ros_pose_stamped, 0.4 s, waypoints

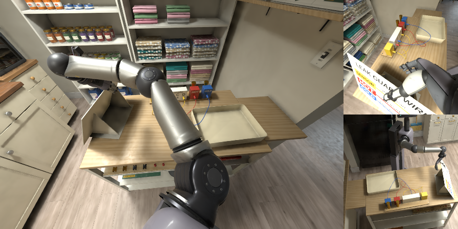R 619 -307 1142, 65 -32 -69, -74 -50 -45, 76, tips 13 -5 104, 17 82 106, 3 85 105, -10 84 102. Base. Head -58 49. Camera 92 -68 1472, 34 -56 -75, -85 -52 0
pose: {position: {x: 0.6193, y: -0.3068, z: 1.1419}, orientation: {x: -0.775, y: 0.496, z: -0.390, w: 0.043}}
gripper: {position: 0.0757}
thumb: {thumb_x: 0.0129, thumb_y: -0.0048, thumb_z: 0.1045}
index: {index_x: 0.0175, index_y: 0.0818, index_z: 0.1064}
middle: {middle_x: 0.0032, middle_y: 0.0852, middle_z: 0.1052}
ring: {ring_x: -0.0104, ring_y: 0.0840, ring_z: 0.1024}
base: {forward: 0.0000, left: 0.0000, turn_left: 0.000}
head: {pan: -1.020, tilt: 0.852}

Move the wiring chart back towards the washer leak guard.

pose: {position: {x: 0.6448, y: -0.3144, z: 1.1087}, orientation: {x: -0.777, y: 0.493, z: -0.389, w: 0.045}}
gripper: {position: 0.0644}
thumb: {thumb_x: 0.0130, thumb_y: 0.0020, thumb_z: 0.1046}
index: {index_x: 0.0177, index_y: 0.0830, index_z: 0.1056}
middle: {middle_x: 0.0032, middle_y: 0.0771, middle_z: 0.1052}
ring: {ring_x: -0.0103, ring_y: 0.0779, ring_z: 0.1023}
base: {forward: 0.0001, left: -0.0003, turn_left: 0.000}
